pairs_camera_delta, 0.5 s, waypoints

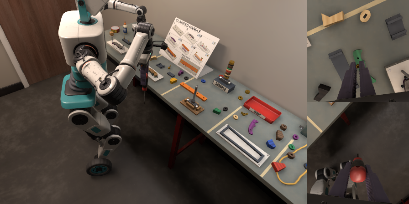R -45 -109 1028, -5 72 69, -22 67 -71, 33. L -97 -456 1635, -5 72 69, -91 26 -33, 8. Base. Camera 889, 5 -72 -70

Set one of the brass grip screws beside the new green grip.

R: position x=+0 y=+0 z=+0 grip=-33 | L: position x=+0 y=+13 z=+10 rotation rx=+0.1 ry=+0.0 rz=-0.1 grip=-2 | base forward=+0 left=+0 turn_left=+0.0
